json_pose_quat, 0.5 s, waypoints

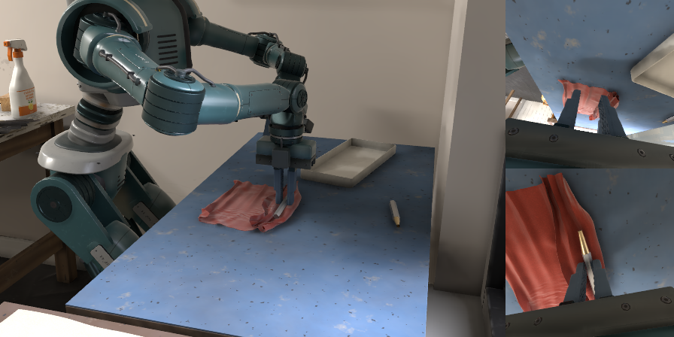R 404 -201 29, 0 0 -100, 98 -18 0, 12. L 358 5 75, -12 -57 -81, 98 -19 0, 30. Base. Camera 502 -1341 475, -13 94 -32, 99 15 1
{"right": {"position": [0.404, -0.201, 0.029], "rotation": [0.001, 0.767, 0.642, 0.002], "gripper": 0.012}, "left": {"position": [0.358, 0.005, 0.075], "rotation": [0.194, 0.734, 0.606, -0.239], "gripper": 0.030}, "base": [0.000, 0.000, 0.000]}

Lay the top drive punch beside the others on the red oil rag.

{"right": {"position": [0.404, -0.201, 0.049], "rotation": [0.000, 0.767, 0.642, 0.001], "gripper": 0.000}}
